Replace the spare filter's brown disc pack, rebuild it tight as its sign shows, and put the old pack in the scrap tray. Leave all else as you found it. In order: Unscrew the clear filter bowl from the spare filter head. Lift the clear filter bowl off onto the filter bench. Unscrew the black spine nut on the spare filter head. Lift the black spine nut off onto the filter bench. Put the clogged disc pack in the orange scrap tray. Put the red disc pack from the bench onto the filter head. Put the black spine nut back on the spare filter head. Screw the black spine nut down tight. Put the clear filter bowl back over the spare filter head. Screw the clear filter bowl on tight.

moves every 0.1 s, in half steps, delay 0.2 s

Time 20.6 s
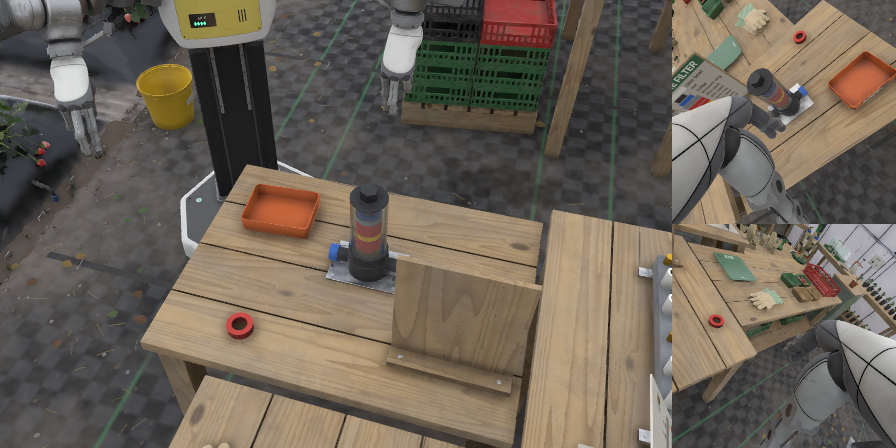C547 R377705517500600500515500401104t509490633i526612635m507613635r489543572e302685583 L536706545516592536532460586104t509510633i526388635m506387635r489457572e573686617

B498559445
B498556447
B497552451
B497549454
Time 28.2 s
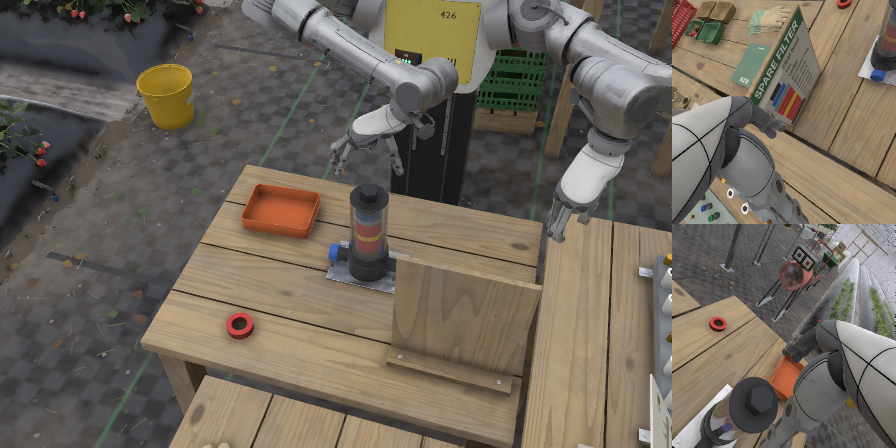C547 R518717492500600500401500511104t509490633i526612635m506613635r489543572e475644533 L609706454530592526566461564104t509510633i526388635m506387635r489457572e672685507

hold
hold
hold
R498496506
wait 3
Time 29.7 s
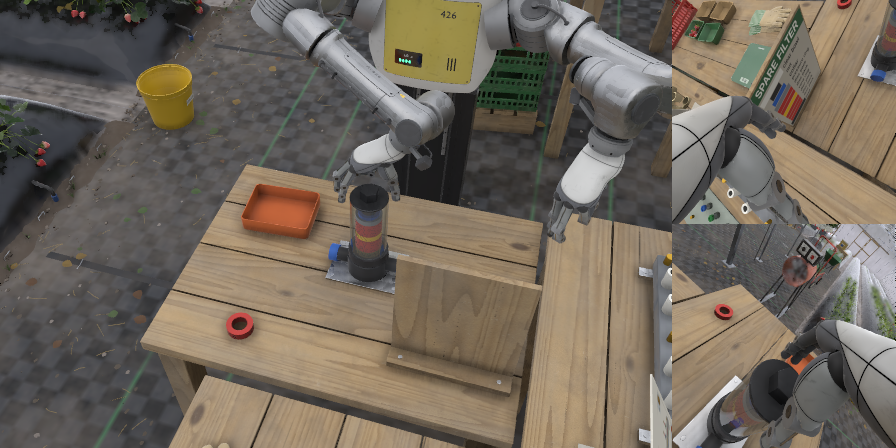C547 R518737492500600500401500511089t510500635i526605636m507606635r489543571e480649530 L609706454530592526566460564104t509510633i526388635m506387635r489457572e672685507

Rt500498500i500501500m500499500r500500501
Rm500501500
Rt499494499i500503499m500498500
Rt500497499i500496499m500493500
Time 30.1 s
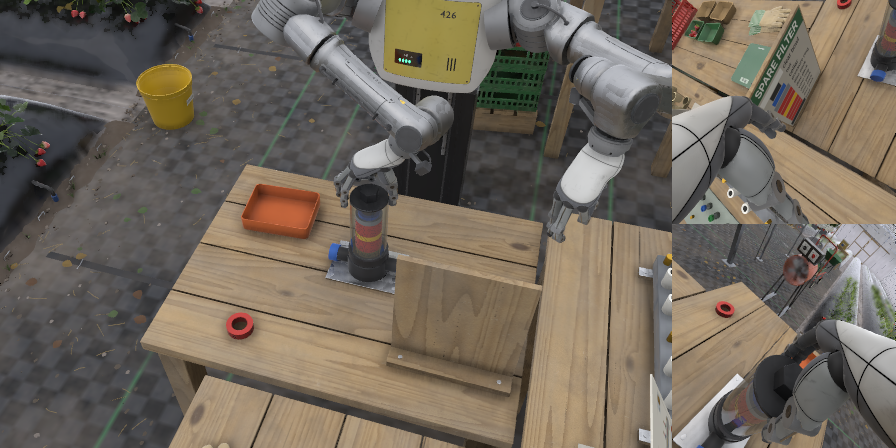C547 R518737492500600500401500511088t510500634i525604636m507604635r489543571e480650530 L609706454530592526566461564104t509510633i526388635m506387635r489457572e672685507

Ri500492500m500489500
Rt500499500i500490500m500495500
Ri500495500m500499500
Ri500496500m500501500
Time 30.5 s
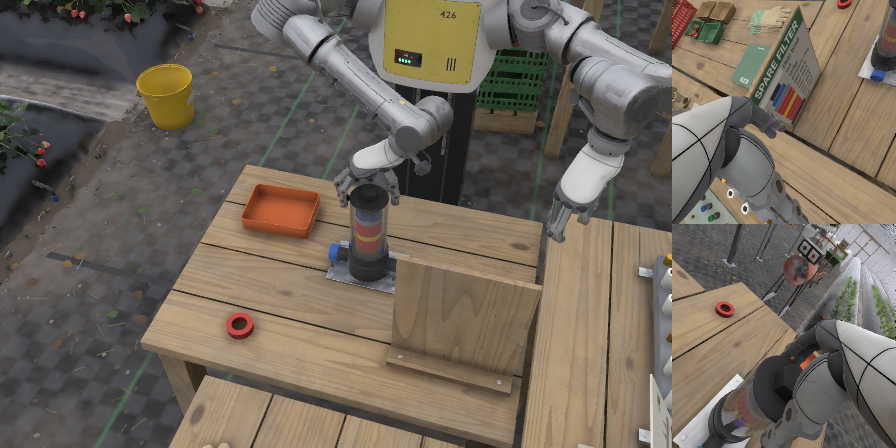C547 R518737492500600500401500511084t510497634i525597636m507596635r489543572e480650530 L609706454530592526566460564104t509510633i526388635m506387635r489457572e672685507

Rt500507501i500499500m500497500r500500499
R500500503500498500500t501522501i499491500m500489499r500501497
R500500503500492500500t502539498i499483499m500481497r500500497
R500498503498480499500t503547493i498476498m500476495r500500497
R499498502498468499500t502545493m500476495r500500497
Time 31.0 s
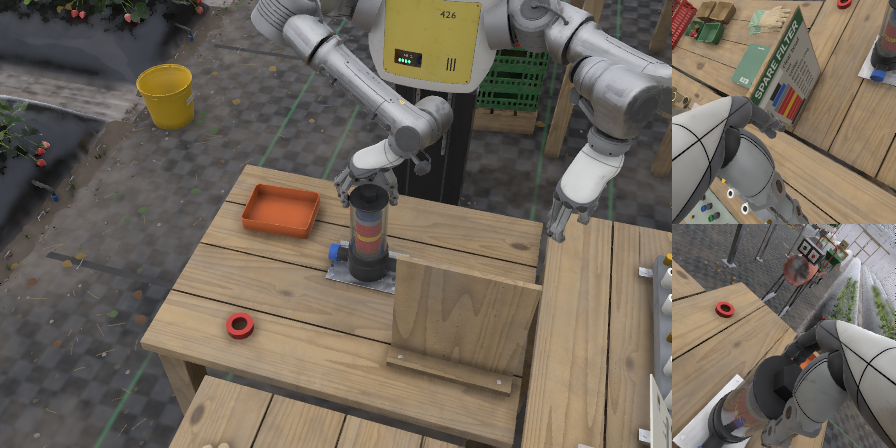C547 R518738492500600500400500510076t511503635i525595635m507595635r489544570e480649530 L609706454530592526566461564104t509510633i526388635m506387635r489457572e672685507

R497498503499450502500t503546492i499475498m500474495r500500497
R497498503499434502500t503546492r500500497
R499498502500422500500t502546492r500501497
R500498503500416500500t502546492r500501497
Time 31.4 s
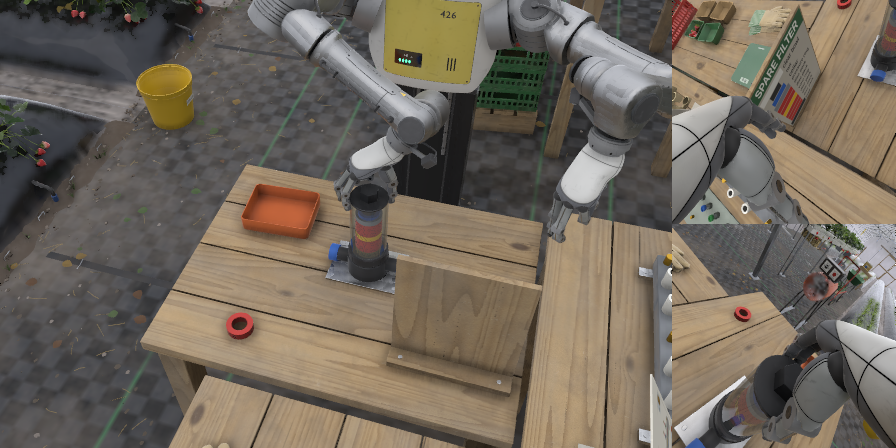C547 R518738492500600500402500480074t511505635i526594635m506594635r489544566e476646532 L609706454530592526566461564104t509510633i526388635m506387635r489457572e672685507

R500498503500414500500t502546492r500501497e451480529
R499498504500414500500t502546492r500501497
R499498504500416500500t502546492
R499500504500416500500t502546492r500501499
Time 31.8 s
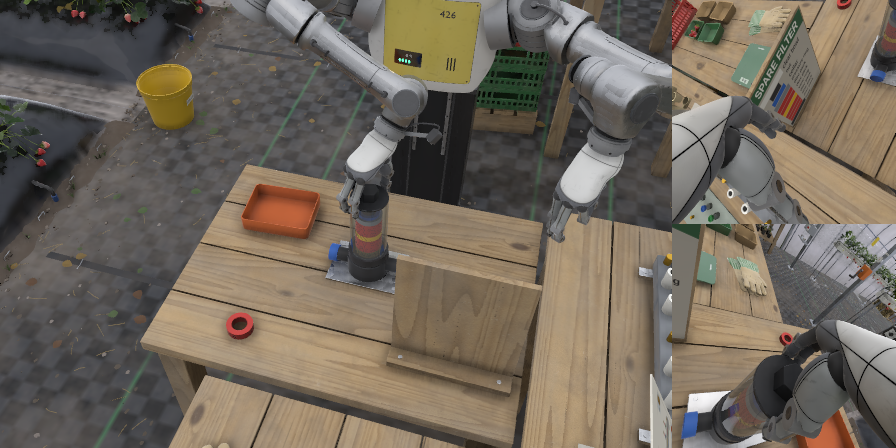C547 R518738491500600500433500426073t511505635i527594636m507594635r489545562e465641539 L609706454530592526566460564104t509510633i526388635m506387635r489457572e672686507

R497500503498416499500t502546492r500501499e426508541
R497500503500416497500t502546492
R499500504501418498500t502546492i497476497
R498500506501424498500t502546492
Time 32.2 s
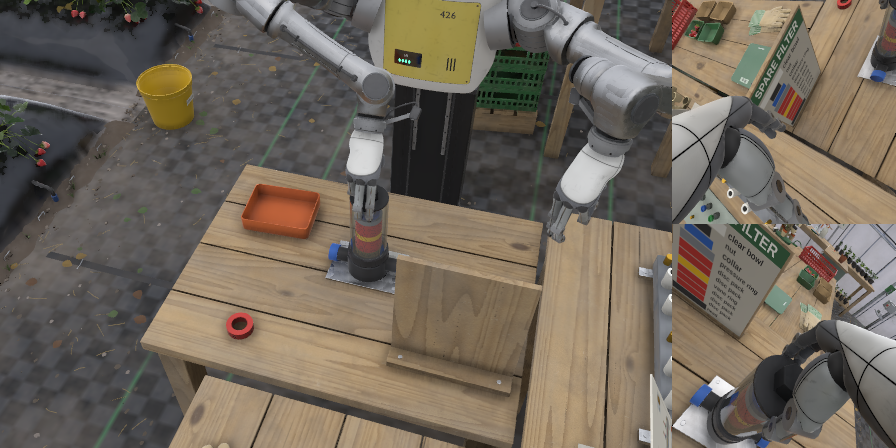C547 R518737491499600499492499400073t511505635i527594636m507594635r489546560e450642548 L609706454530592526566461564104t509510633i526388635m506387635r489457572e672685507

R496500505501442498500t502546492
R496498505501460498500t502546492m500475494e477514512
R497498503501480498500t502546492
Rt502546492
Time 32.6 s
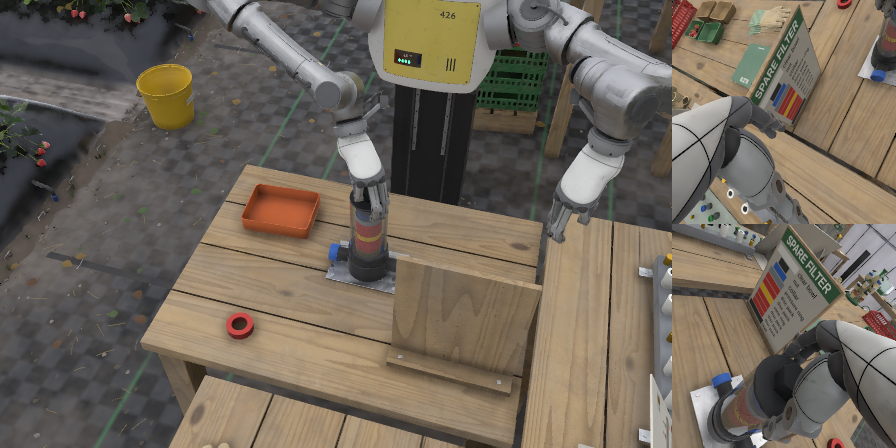C547 R518737491499600499542500409073t511505635i527595635m506595635r489546560e441645553 L609706454530592526566460564104t509510633i526388635m506387635r489457572e672685507

R496498505501500498500t502546492
Rt502546492
Rt502546492
Rt501535496i497481499m500481497
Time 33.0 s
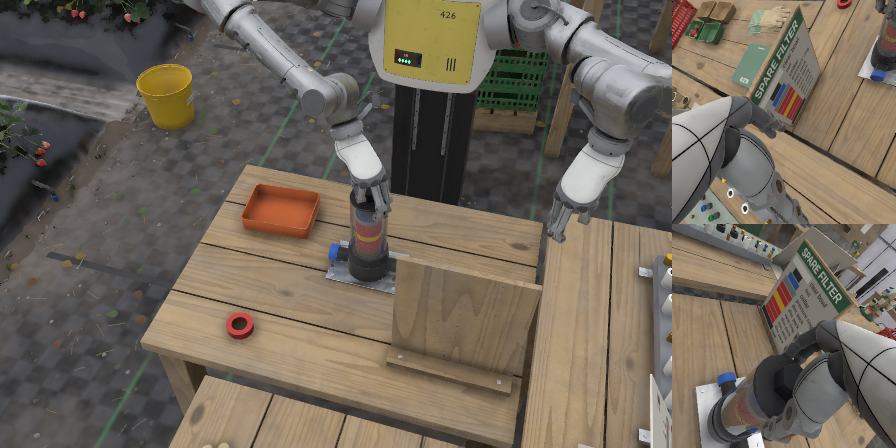C547 R518737491500600499548500412073t511505635i527594635m506595635r489546560e441645554 L609706454530592526566461564104t509510633i526388635m506387635r489457572e672685507

R497498503500504500500t500512500i499494500m500493499
Rt500499500i500501500m500500501
R496498505500508500500m500501500
R496498505501518498500
R497500503501538498500t500499500i499500500m500500499
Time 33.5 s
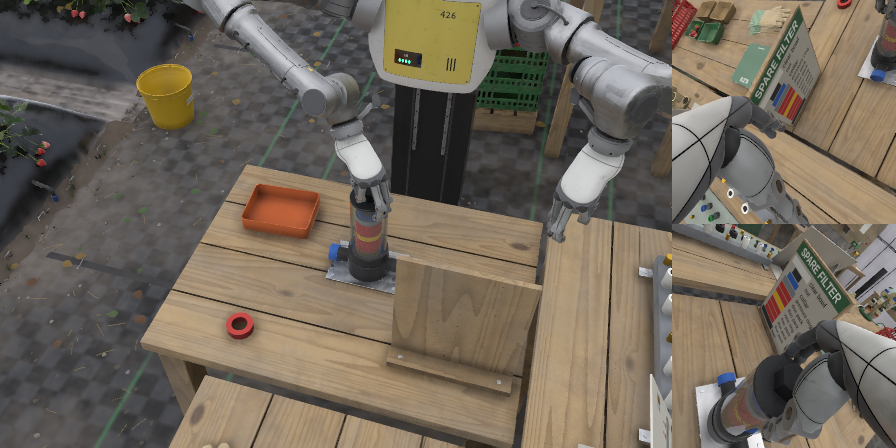C547 R518737491500600499547499412077t511503634i527596635m506596636r489546560e441645554 L609706454530592526566461564104t509510633i526388635m506387635r489457572e672685507

R497500503500562500500t500497500i500502500m500501500
R500498503500586500500m500502500e563480461
R500498503500602500500i500502500m500502500
R500498500500608503500i499503500m500504500r500498504
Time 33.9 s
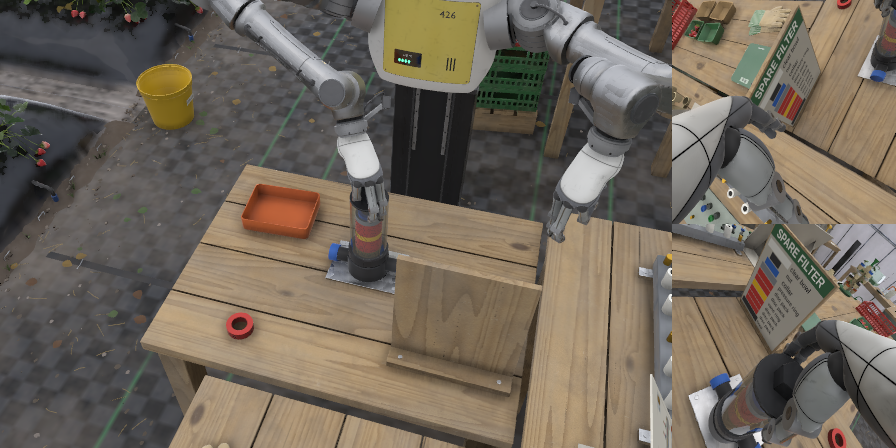C547 R518737492501600500513500401081t510501634i527599635m506598635r489546560e449642549 L609706454530592526566460564104t509510633i526388635m506387635r489457572e672685507

R500498500500610503500i499503500r500499506e600500442
R500498503500612503500r500499506
R499498504500610503500r500499506
R499500504502610501500t500500499r500499505
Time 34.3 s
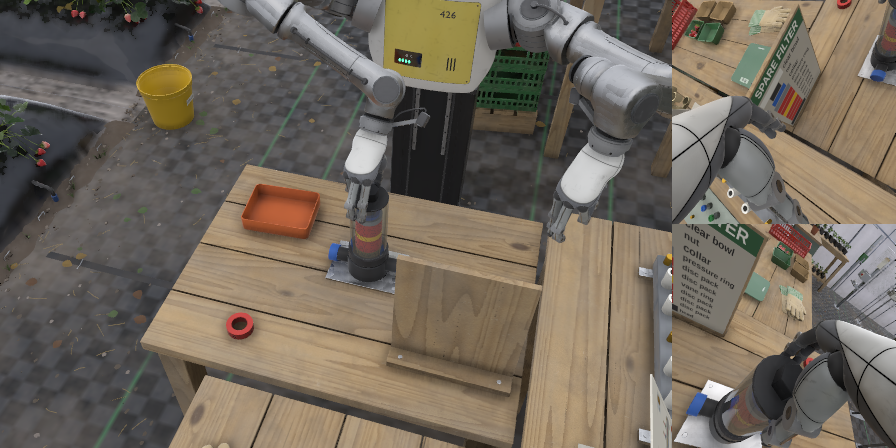C547 R518737491501600500437500423086t510500634i526602635m506602636r489545565e468641538 L609706454530592526566460564104t509510633i526388635m506387635r489457572e672685507

R499500504500610500500r500499504
R500498503500610500500e546542468
R500500503502610501500
R499500504503610500500e520544478
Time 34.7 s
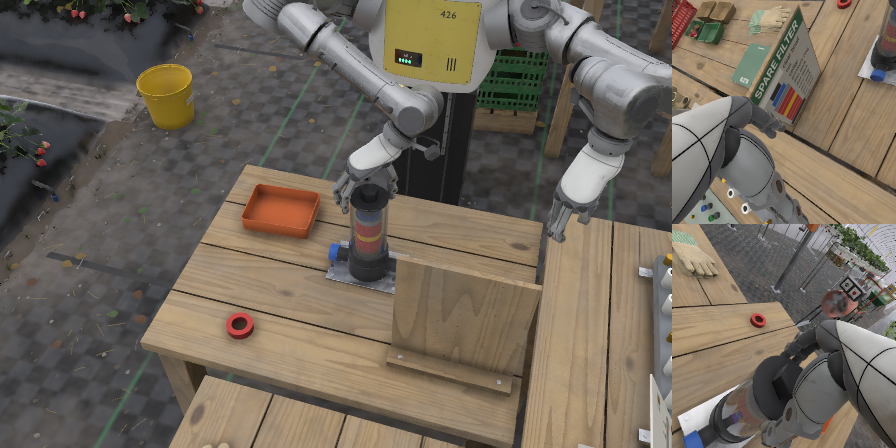C547 R518737492501600499400501495086t510500634i526602635m506602635r489544570e479648530 L609706454530592526566460564104t509510633i526388635m506387635r489457572e672685507

R499500504501608498500e514530486
R499498502500608500500
R499498502498608499500
R497500503500610497500e459536500
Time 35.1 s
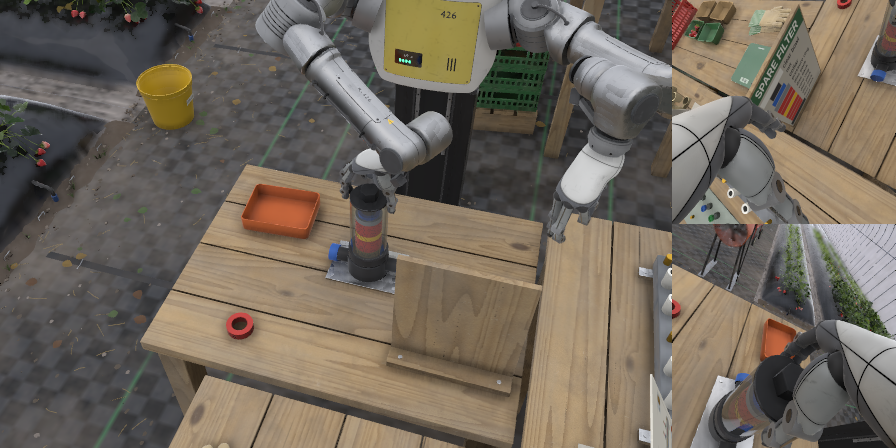C547 R518737492500600499429500571086t510500633i526602635m506602635r489544571e481655527 L609706454530592526566461564104t509510633i526388635m506387635r489457572e672685507

R497500503500610497500
R497498503500610497500
R497498503500608497500
R497498503500610497500
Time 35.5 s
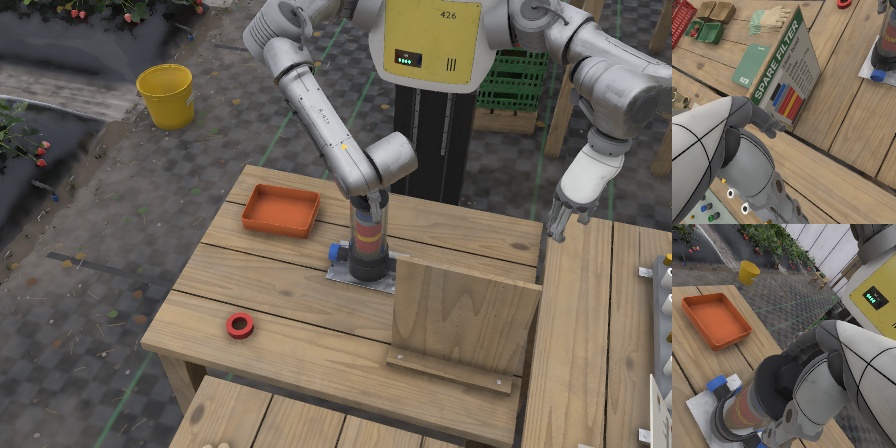C547 R518737491499600499505501600086t510500633i526602635m506602635r489544571e469661529 L609706454530592526566461564104t509510633i526388635m506387635r489457572e672685507

R497498503500610497500
R497498503498610496500
R499498504498610496500
R499496504498610496500
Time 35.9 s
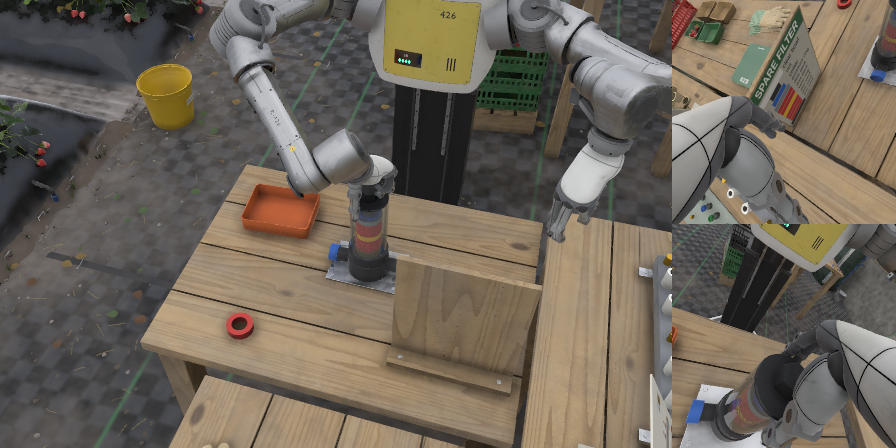C547 R518738491498600500577501564086t510500633i526602635m506602635r489544571e451660539 L609706454530592526566461564104t509510633i526388635m506387635r489457572e672685507

R499496502498608496500
R499496502497596497500
R500496503497582497500
R500496503497562497500
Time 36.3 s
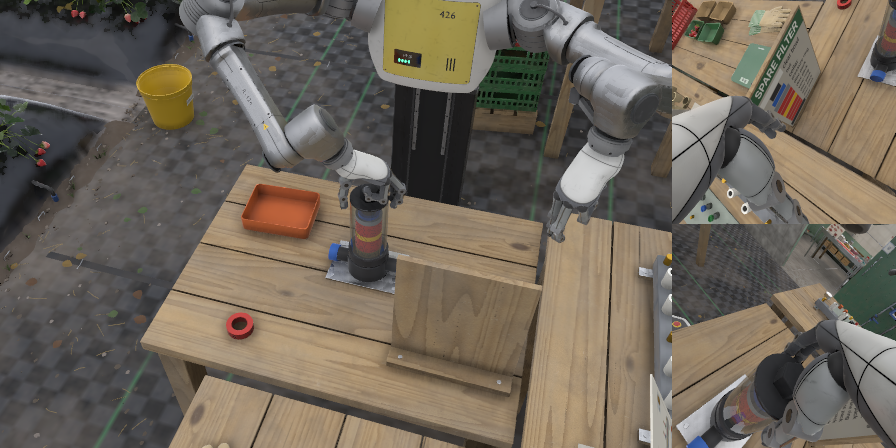C547 R518738491499600501599501487086t510500633i526602635m506602635r489544571e440651551 L609705454530592526565460564104t509510633i526388635m506387635r489457572e672685507

R497498503498542499500
R497498503498522499500
hold
hold
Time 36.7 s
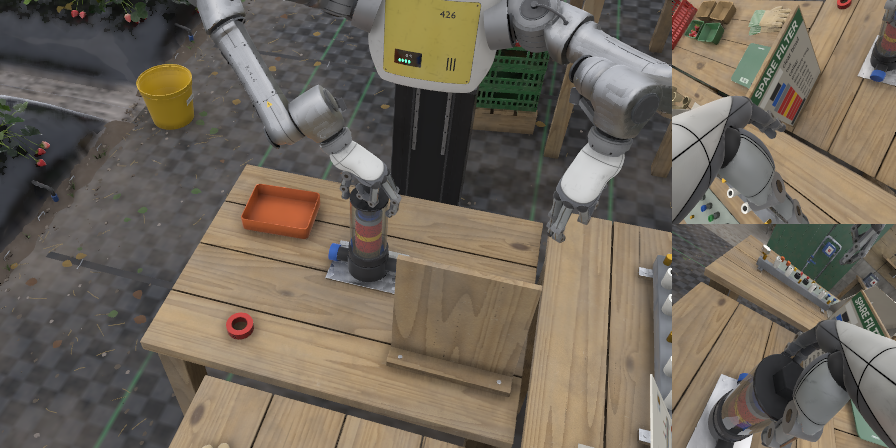C547 R518737492500600500585500448086t510500633i526602635m506602635r489544571e443642554 L609706454530592526566461564104t509510633i526388635m506387635r489457572e672686507

hold
R500498503500498500500t500503500i500498500m500499500
R500498503502496501500t501506500i500494500m500495500
Rt501506500
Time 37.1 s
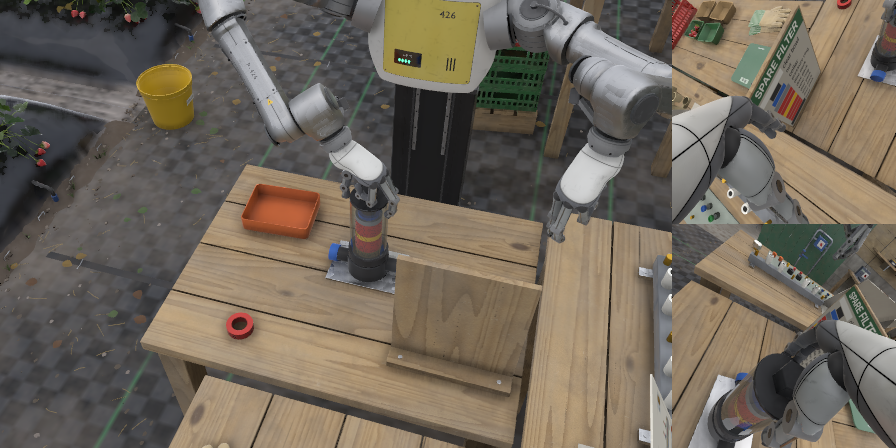C547 R518737492500600500585499447086t510500633i526602635m506602635r489544571e443642554 L609706454530592526566460564104t509510633i526388635m506387635r489457572e672685507

R500500503500496500500t501506500i500494500m500495500
R500500503500490500500t500501500i500499500m500495500
R497498503500482500500t501515500i499493500m500495499r500500499
R497498503498460499500t502528498i499487500m500489498r500500497
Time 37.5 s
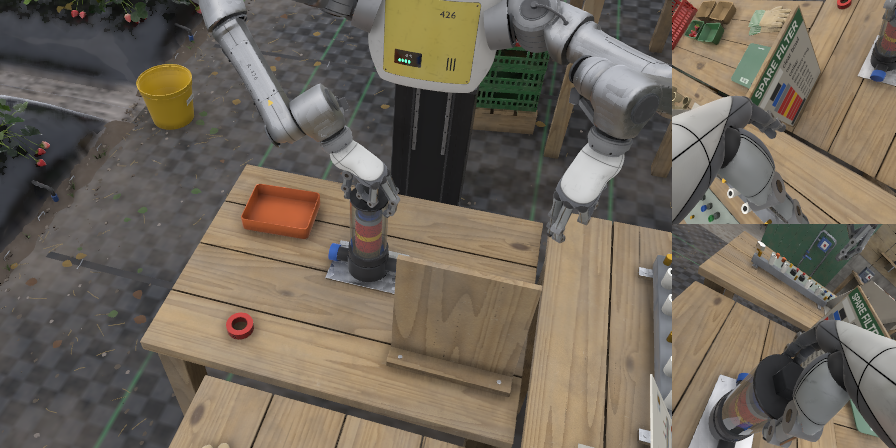C547 R518737492500600500587500450077t511504633i526597635m506598636r489544571e442643554 L609706454530592526566461564104t509510633i526388635m506387635r489457572e672685507

R499500502498438499500t502535496i499483500m500486498
R499498502500416500500t502531497i499485500m500487498r500500497
R500498503500400500500t501527498m500488499r500500497
R500500503500392500500t501522499i499487500m500489499r500500497
